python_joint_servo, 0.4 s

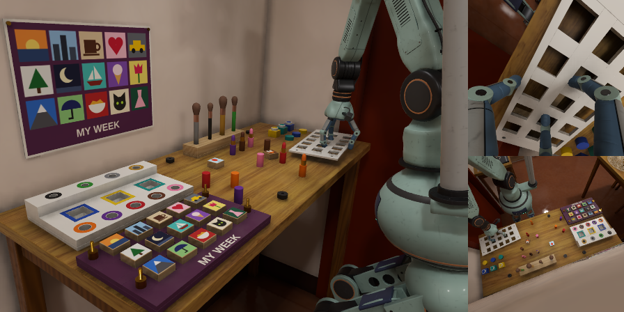R joints 38 16 133 17 23 -59, 248 -217 27, 1 -1 -100, 100 10 1, 81, tips 0 -52 146, 41 23 146, -41 23 146. Torso joints 192. Base. Camera -97 951 370, 51 -79 -33, -83 -55 4
arm.servo_j([0.662, 0.276, 2.326, 0.292, 0.397, -1.021])
arm.gripper.move(0.081)
arm.move_thumb(0.000, -0.052, 0.146)
arm.move_index(0.041, 0.023, 0.146)
arm.move_middle(-0.041, 0.023, 0.146)
torso.move(0.192)
base.move(0.000, 0.000, 0.000)

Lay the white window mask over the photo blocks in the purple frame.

arm.servo_j([0.625, 0.113, 2.315, 0.200, 0.559, -0.884])
arm.gripper.move(0.066)
arm.move_thumb(0.000, -0.041, 0.145)
arm.move_index(0.024, 0.014, 0.143)
arm.move_middle(-0.024, 0.014, 0.143)
